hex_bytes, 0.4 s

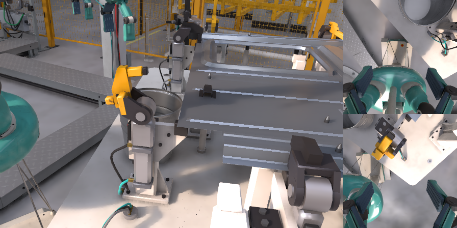R -120 180 742, 3 100 1, 58 -1 -81, 96. L -307 208 1121, 0 100 0, 61 0 -79, 96. Camera 799, 2 46 89, 100 -4 0

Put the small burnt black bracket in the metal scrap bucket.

BDB70C9EC757995A29000801800800800800800000
